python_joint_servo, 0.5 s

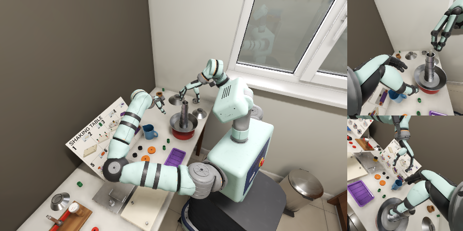R joints 95 51 -22 123 137 -127 108, 381 -60 369, -9 18 -98, 84 54 2, 79, tips 13 -7 104, 17 85 105, 3 86 105. L joints 96 66 -49 107 131 -76 63, 468 53 331, -31 -41 -86, -80 60 0, 53, tips 13 -6 105, 18 -72 106, 3 -72 106. Torso joints 185. Base. Camera -19 501 898, 49 -54 -69, -73 -68 0
right.servo_j([1.662, 0.894, -0.391, 2.150, 2.396, -2.215, 1.879])
right.gripper.move(0.079)
right.move_thumb(0.013, -0.007, 0.104)
right.move_index(0.017, 0.085, 0.105)
right.move_middle(0.003, 0.086, 0.105)
left.servo_j([1.672, 1.150, -0.857, 1.875, 2.283, -1.322, 1.095])
left.gripper.move(0.053)
left.move_thumb(0.013, -0.006, 0.105)
left.move_index(0.018, -0.072, 0.106)
left.move_middle(0.003, -0.072, 0.106)
torso.move(0.185)
base.move(0.000, 0.000, 0.000)

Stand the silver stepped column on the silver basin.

right.servo_j([1.598, 0.926, -0.353, 2.137, 2.362, -2.211, 1.845])
right.gripper.move(0.080)
right.move_index(0.017, 0.085, 0.106)
left.servo_j([1.674, 1.148, -0.859, 1.874, 2.282, -1.323, 1.096])
base.move(0.000, 0.000, -0.001)
